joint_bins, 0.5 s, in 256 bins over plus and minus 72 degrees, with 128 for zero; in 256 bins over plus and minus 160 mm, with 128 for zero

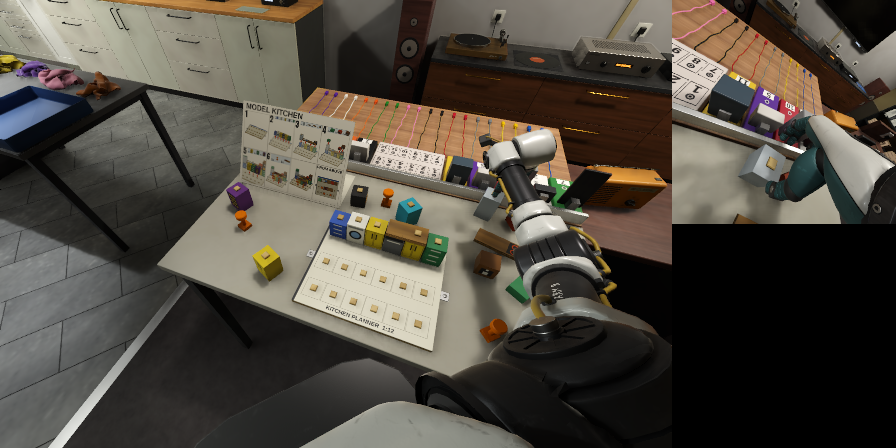R joints 25 52 55 23 -61 38, 425 -734 127, 0 0 -100, 51 -86 0, 65, tips 15 7 125, 24 87 126, 6 87 125, -10 40 66, -22 39 59. Torso joints 443. Base. Head -24 50. Camera 60 -37 695, 58 -26 -77, -41 -91 0

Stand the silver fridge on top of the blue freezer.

132 121 114 123 140 125 167 128 129 128 128 126 128 128 126 128 128 128 128 128 128 128 128 128 128 128 128 128
